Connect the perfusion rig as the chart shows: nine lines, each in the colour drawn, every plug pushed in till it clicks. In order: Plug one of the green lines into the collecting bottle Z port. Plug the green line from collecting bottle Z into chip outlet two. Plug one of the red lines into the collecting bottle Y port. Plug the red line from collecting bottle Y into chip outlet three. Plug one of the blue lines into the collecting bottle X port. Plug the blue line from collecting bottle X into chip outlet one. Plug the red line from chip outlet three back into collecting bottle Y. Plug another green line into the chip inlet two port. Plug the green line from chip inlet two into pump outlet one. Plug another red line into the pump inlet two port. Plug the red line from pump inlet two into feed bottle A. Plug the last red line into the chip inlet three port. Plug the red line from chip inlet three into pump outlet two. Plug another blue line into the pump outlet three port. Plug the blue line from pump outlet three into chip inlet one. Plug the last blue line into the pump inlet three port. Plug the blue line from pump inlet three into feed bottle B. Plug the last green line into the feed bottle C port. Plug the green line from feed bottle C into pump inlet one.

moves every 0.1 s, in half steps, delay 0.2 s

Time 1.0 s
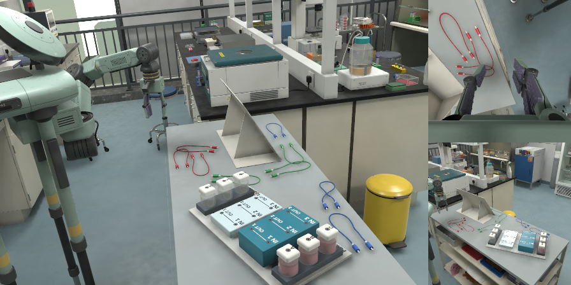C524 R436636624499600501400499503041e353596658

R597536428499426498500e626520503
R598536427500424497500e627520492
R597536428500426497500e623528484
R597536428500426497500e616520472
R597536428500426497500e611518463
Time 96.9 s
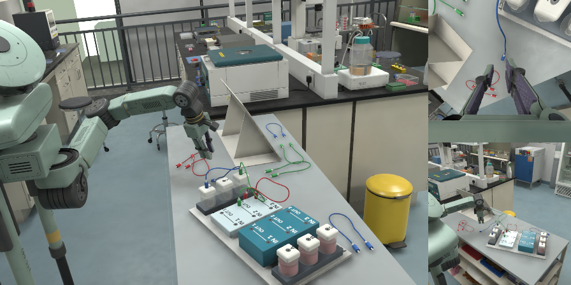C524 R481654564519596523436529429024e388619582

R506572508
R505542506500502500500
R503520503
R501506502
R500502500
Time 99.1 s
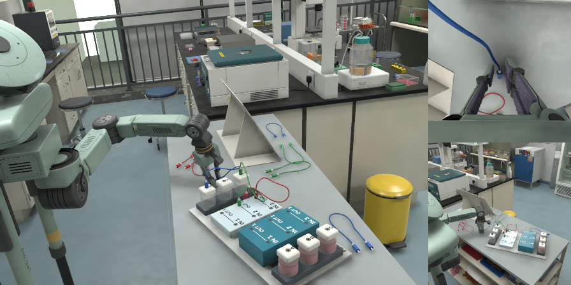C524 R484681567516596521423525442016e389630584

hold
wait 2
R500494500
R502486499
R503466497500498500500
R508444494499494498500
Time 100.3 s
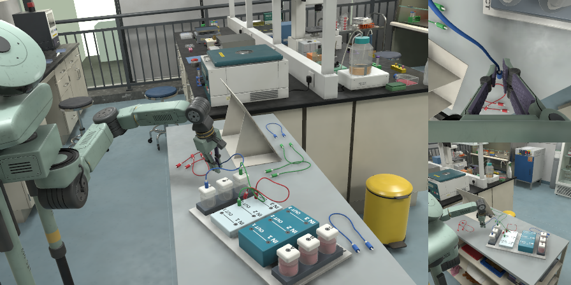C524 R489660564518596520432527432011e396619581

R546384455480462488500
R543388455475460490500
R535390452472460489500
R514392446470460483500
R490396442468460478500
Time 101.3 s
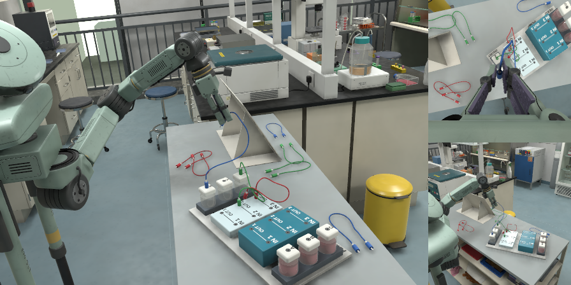C524 R496608536541591495499495400011e401599572

R494602429514454486500e531514497
R494604429517454483500e550504484
R493604427516454481500e562494471
R494606437512458480500e576510469
R494608450509464479500e576518469
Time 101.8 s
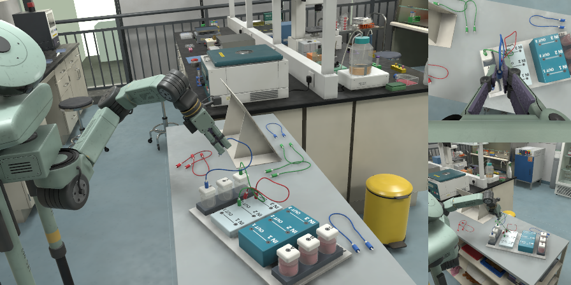C524 R493634515550582528544504410011e410601570

R497604469503476485500e557524480
R500590487499488490500
R497570497
R499552498
R500530500498500501500
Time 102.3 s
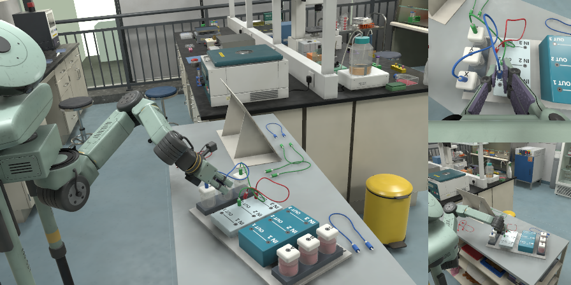C524 R492658508553574541561500421011e423607565

R500514500
R500506500
R500502500
hold
hold
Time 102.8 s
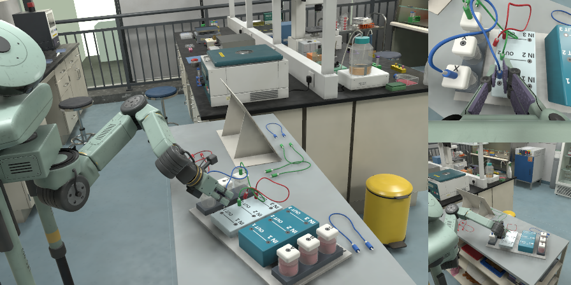C524 R492664508553574541561500421011e424609565

hold
R493510495
R487520490502500499500
R489520493
R495514497
R499510498
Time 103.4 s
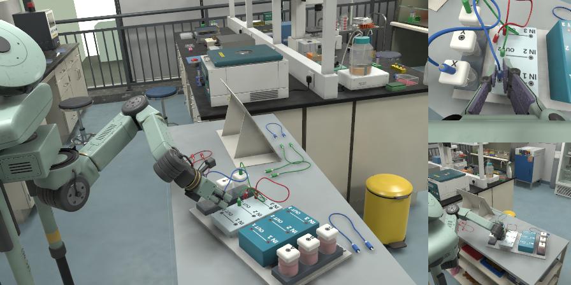C524 R491667507554574541561500421011e425610565

R499510498
R495508497497500503500
R493504495497500505500
R492504494495500510500
R493504495493500511500
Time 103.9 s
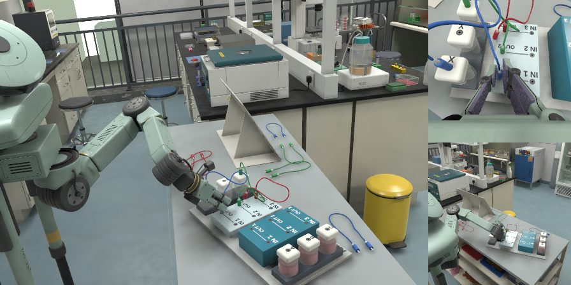C524 R490668506553575540561500421012e426611565

R496504498492500512500
R499504498492500512500
R499504498494500508500
hold
hold
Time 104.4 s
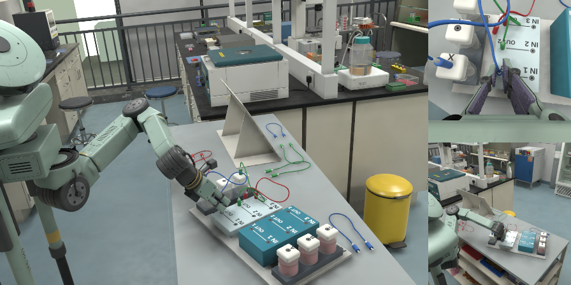C524 R489668505547581536561500421011e425612566

hold
R498504501498500501494
R498504501498500501494
R500504500501500502494
hold
R500506500
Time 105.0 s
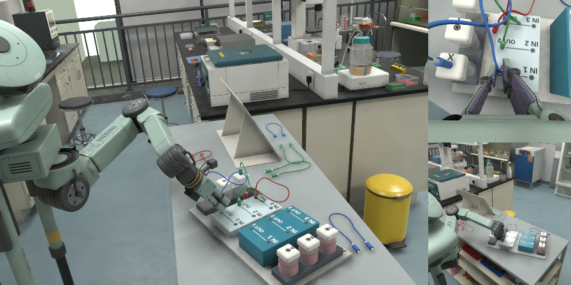C524 R489668505547581536561500421011e425612566

R498514501498500501500
R500522503
R500526503
R501528502
hold
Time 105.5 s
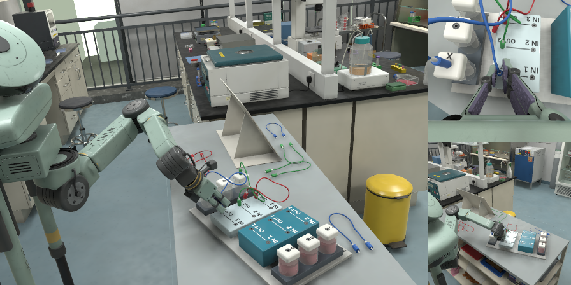C524 R489669505547580536561500421011e425613566

hold
R501512502
R501504502498500504513
R501502502
hold
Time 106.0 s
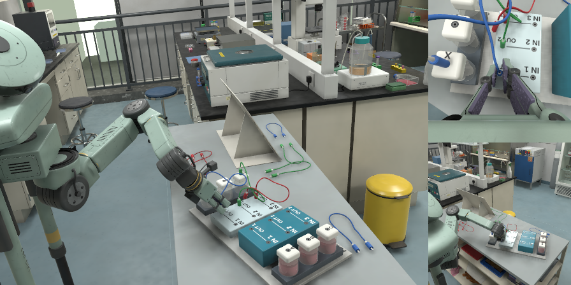C524 R489670505546581536561500421012e425613566

hold
hold
hold
R499498498
R496494498
R493488495
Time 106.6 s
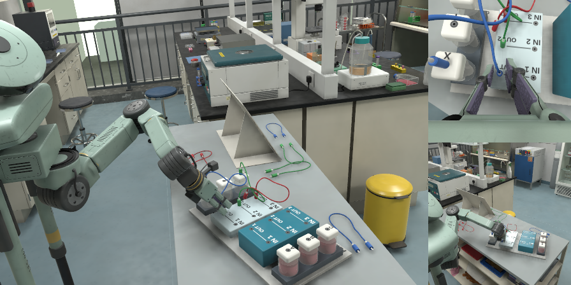C524 R489670506546581536561500421024e425613566

R484470487
R473450481
R464426473
R457406468
R462400474501508504500
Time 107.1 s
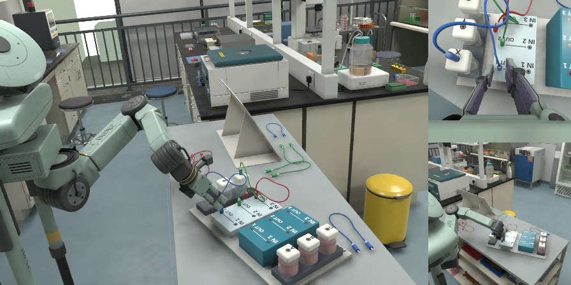C524 R483656501546581535561500421024e424607565

R474402488501518510500
R497412515500536518500e473508521
R519424541501552526500e471536537
R535442560501564526500e460534539
R539456564499568524500e457526536
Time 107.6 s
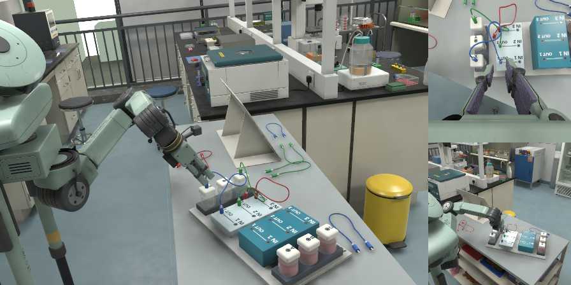C524 R480634502544587524539506408024e418605567

R541474570498572520500e456530535
R542494572496570514500e463536531
R544508576495570510500e478548527
R542512574494570505500e484542521
R541514570493566501500e492538515
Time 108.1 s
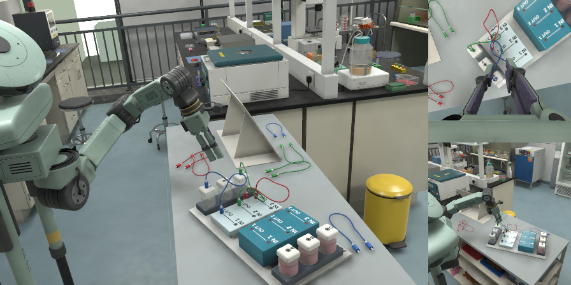C524 R491629520535594496475505403024e409614575

R536510561495558497500e506540508
R525508542497540497500
R513506521499522498500
R505502506
R501500502
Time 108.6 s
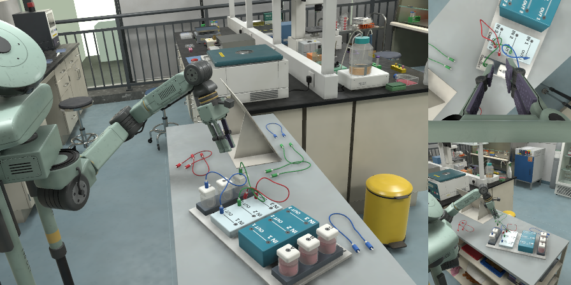C524 R499631534529593477436500423024e410622577

R500500500502500499500
hold
hold
R496512501496498495500
R490528503494496490500
